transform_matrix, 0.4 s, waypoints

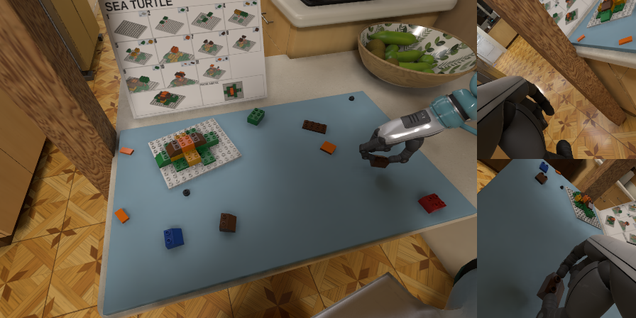R 359 -452 56, 0 0 -100, 53 85 0, 15, tips 18 25 107, 18 67 108, 7 44 65. L 431 381 135, 0 0 -100, -91 42 0, 26, tips 16 -18 106, 16 -76 108, 6 -44 74. Base. Head -24 52. Camera 198 -30 471, 56 -25 -79, -41 -91 0
right matrix: -0.847 0.532 0.000 0.359 0.532 0.847 -0.001 -0.452 -0.001 -0.001 -1.000 0.056; gripper: 0.015; thumb: 0.018 0.025 0.107; index: 0.018 0.067 0.108; middle: 0.007 0.044 0.065
left matrix: -0.421 -0.907 0.001 0.431 -0.907 0.421 -0.003 0.381 0.002 -0.002 -1.000 0.135; gripper: 0.026; thumb: 0.016 -0.018 0.106; index: 0.016 -0.076 0.108; middle: 0.006 -0.044 0.074
base: 0.000 0.000 0.000
head: -0.419 0.909

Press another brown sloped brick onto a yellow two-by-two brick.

right matrix: -0.851 0.525 0.000 0.362 0.525 0.851 0.000 -0.448 0.000 0.000 -1.000 0.060; gripper: 0.001; thumb: 0.017 0.032 0.104; index: 0.019 0.057 0.104; middle: 0.007 0.045 0.062
left matrix: -0.421 -0.907 0.001 0.431 -0.907 0.421 -0.003 0.381 0.003 -0.002 -1.000 0.135; gripper: 0.027; middle: 0.006 -0.043 0.074
